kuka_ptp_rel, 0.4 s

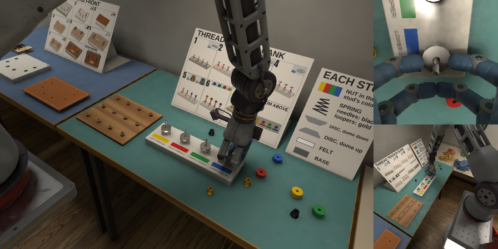R joints 31 53 103 0 25 -32, 644 -283 48, -1 1 -100, 100 1 -1, 25, tips 18 -19 131, 18 21 132, -18 6 131, -18 -6 130. Torso joints 573. Base. Camera 120 -429 575, 68 40 -62, 55 -84 6

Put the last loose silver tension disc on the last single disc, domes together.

GRIP(28.1)
SET_thumb({thumb_x 0.0, thumb_y -4.9, thumb_z 1.4})
SET_index({index_x 0.0, index_y 5.1, index_z 1.2})
SET_middle({middle_x 0.0, middle_y 4.0, middle_z 1.5})
SET_ring({ring_x 0.0, ring_y -4.5, ring_z 1.8})
